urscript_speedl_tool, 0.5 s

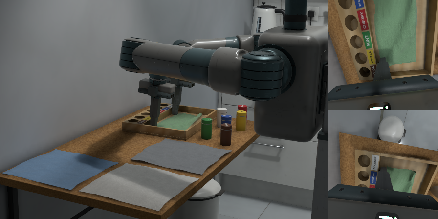R 53 583 2164, -8 100 3, 91 9 -41, 0. L -31 583 1969, -8 100 4, 91 9 -42, 0. Base. Camera 1365, 0 26 97, 100 -1 0

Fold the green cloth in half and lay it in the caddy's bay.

speedl(in_tool([0.001, 0.000, -0.012, 0.00, 0.00, 0.00]), a=5) # right
rq_move(255) # right
speedl(in_tool([-0.004, -0.002, -0.012, 0.00, 0.00, 0.00]), a=5) # left
rq_move(255) # left
set_base([0.000, 0.000, 0.000])
